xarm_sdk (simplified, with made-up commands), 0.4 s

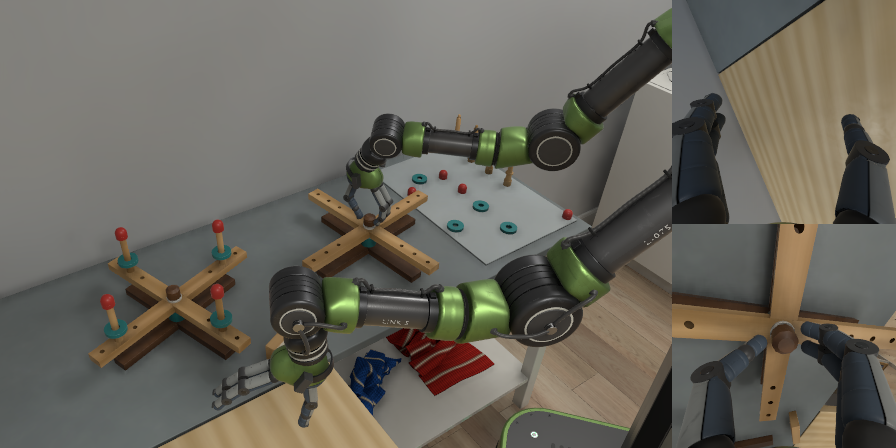R 665 -180 101, -15 4 -99, -95 26 16, 37, tips 0 -28 145, 12 27 147, -12 26 146. L 673 472 196, 49 20 -85, -78 -33 -53, 126, tips 0 75 145, 12 -74 147, -12 -74 147. Base. Camera 398 1017 1033, 22 -76 -62, -96 -29 1
right.set_servo_cartesian([664.8, -179.9, 101.3, 171.1, 0.0, -105.0])
right.set_gripper_position(251)
right.move_thumb(0.0, -27.9, 145.4)
right.move_index(11.5, 26.6, 146.5)
right.move_middle(-11.5, 26.4, 146.2)
left.set_servo_cartesian([672.7, 471.8, 195.9, -148.1, 0.0, -67.2])
left.set_gripper_position(850)
left.move_thumb(0.0, 75.2, 145.4)
left.move_index(11.5, -74.1, 146.5)
left.move_middle(-11.5, -74.1, 146.5)
base.move(0.0, 0.0, 0.0)

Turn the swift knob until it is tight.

right.set_servo_cartesian([665.2, -179.2, 98.3, 171.0, 0.0, -107.8])
right.set_gripper_position(70)
right.move_thumb(0.0, -7.4, 139.7)
right.move_index(11.5, 10.0, 142.8)
right.move_middle(-11.5, 10.5, 142.5)
left.set_servo_cartesian([672.6, 471.9, 195.9, -148.1, 0.0, -67.2])
base.move(0.0, -0.1, 0.0)
